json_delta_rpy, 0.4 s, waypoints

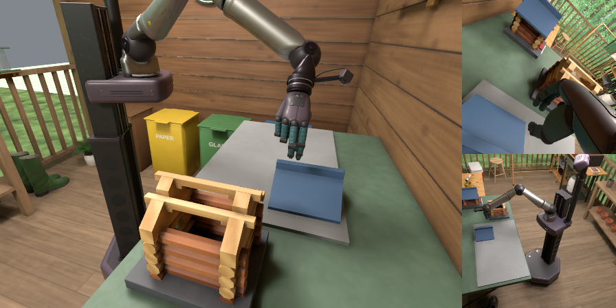R 516 -451 184, 0 -1 -100, -40 -92 1, 28, tips 15 25 124, 24 69 126, 6 68 126, -10 40 66, -21 39 60. Base. Camera 305 -966 438, 9 89 -45, 100 -9 2

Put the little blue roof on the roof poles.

{"arm": {"position": {"x": 66.9, "y": 49.0, "z": -45.7}, "rotation": {"roll": 0.3, "pitch": -0.1, "yaw": 0.4}, "grip": 0.30, "thumb": {"thumb_x": 0.2, "thumb_y": -0.4, "thumb_z": 0.1}, "index": {"index_x": 0.0, "index_y": -0.1, "index_z": 0.0}, "middle": {"middle_x": 0.0, "middle_y": -0.1, "middle_z": 0.0}, "ring": {"ring_x": -0.1, "ring_y": 0.7, "ring_z": -0.5}, "little": {"little_x": 0.5, "little_y": 0.1, "little_z": -0.6}}, "base": {"forward": 0.0, "left": 0.2, "turn_left": 0.0}}
